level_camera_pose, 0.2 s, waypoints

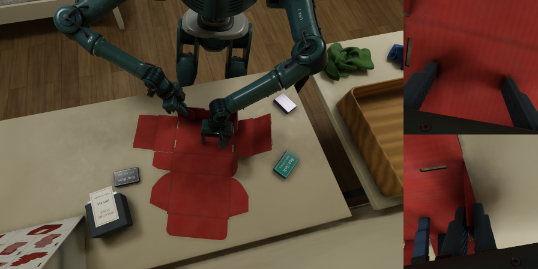R -50 844 448, 49 86 -16, 8 13 99, 9. L 65 880 330, -1 99 -16, -100 0 8, 80. Base. Camera 896, 1 92 38, 100 -1 0
R487711362549586484508513599009 L516720333499599484400500508080 B500500500

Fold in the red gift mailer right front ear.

R488711362549586485507514599000 L516723333499599484400500508080
